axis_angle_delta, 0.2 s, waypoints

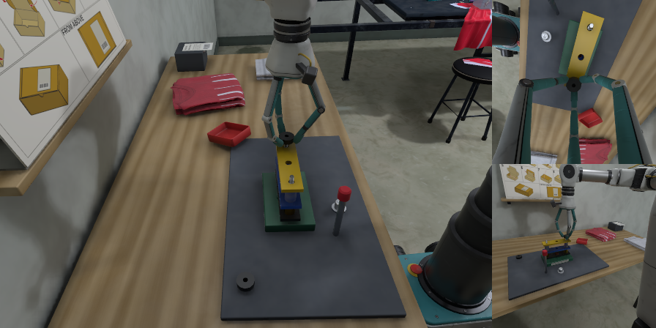R 512 -71 150, 0 0 -100, 94 -33 0, 25, tips 0 -19 199, 16 10 199, -17 10 199. Camera 625 473 542, -4 -77 -64, -100 8 -4

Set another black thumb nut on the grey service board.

position: -0.1 0.0 0.0; rotation: 0.00 0.01 1.00 6.6; gripper: 1.1; thumb: 0.0 1.1 -0.4; index: -1.4 -0.8 -0.5; middle: 1.5 -1.0 -0.6
